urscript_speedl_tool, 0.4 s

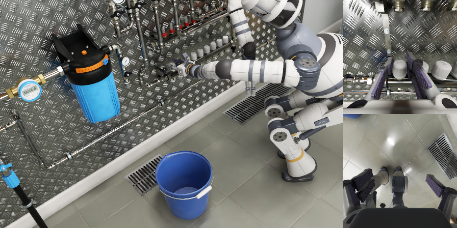R 286 1011 1370, 6 100 0, 11 0 99, 120. L -100 904 1507, -62 17 76, 78 0 63, 32. Camera 1498, -7 64 77, 99 12 0

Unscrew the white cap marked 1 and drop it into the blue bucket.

speedl(in_tool([0.000, 0.000, 0.000, 0.00, 0.00, 0.00]), a=5) # right
rq_move(0) # right
speedl(in_tool([0.016, 0.000, -0.003, 0.00, 0.00, 0.00]), a=5) # left
rq_move(201) # left
